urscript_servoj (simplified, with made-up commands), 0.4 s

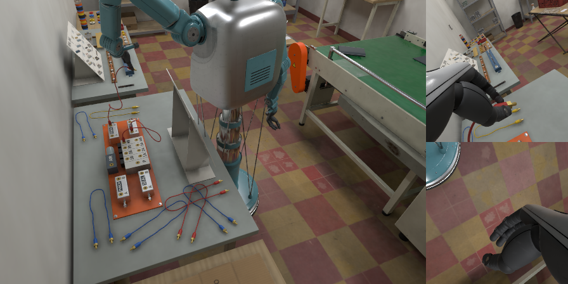R joints -14 16 -6 33 2 -23 4, -21 -416 604, -68 -22 -70, 73 -11 -67, 25, tips 15 27 124, 21 67 125, 4 67 126. L joints -6 140 -48 130 62 28 52, 298 384 1158, 0 -27 -96, -96 28 -8, 2, tips 19 -35 124, 16 -58 125, 7 -45 64. Torso joints 470. Base. Camera -901 860 1795, 58 -47 -67, -62 -78 2
right: servoj([-0.2430, 0.2790, -0.1083, 0.5759, 0.0305, -0.4078, 0.0777])
right: rq_move(189)
right: set_thumb([0.015, 0.027, 0.124])
right: set_index([0.021, 0.067, 0.125])
right: set_middle([0.004, 0.067, 0.126])
left: servoj([-0.0982, 2.4394, -0.8359, 2.2713, 1.0797, 0.4910, 0.9082])
left: rq_move(250)
left: set_thumb([0.019, -0.035, 0.124])
left: set_index([0.016, -0.058, 0.125])
left: set_middle([0.007, -0.045, 0.064])
set_torso([0.470])
set_base([0.000, 0.000, 0.0000])

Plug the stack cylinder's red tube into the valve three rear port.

right: rq_move(188)
right: set_middle([0.004, 0.067, 0.125])
left: servoj([-0.0229, 2.3443, -1.0103, 2.2393, 0.9230, 0.4641, 0.5899])
left: rq_move(255)
left: set_thumb([0.018, -0.041, 0.123])
left: set_index([0.017, -0.052, 0.123])
